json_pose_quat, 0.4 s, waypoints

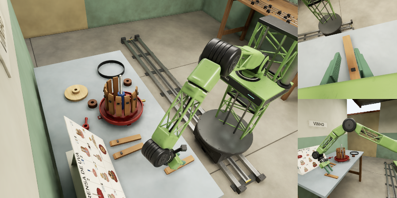R 843 242 851, -67 6 -74, 8 100 0, 39. Base. Camera 1349 596 1819, -44 -57 -70, -83 56 7
{"arm": {"position": [0.843, 0.242, 0.851], "rotation": [0.362, -0.037, -0.931, -0.016], "gripper": 0.039}, "base": [0.000, 0.000, 0.000]}

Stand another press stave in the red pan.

{"arm": {"position": [0.828, 0.246, 0.810], "rotation": [0.381, -0.031, -0.924, -0.009]}}
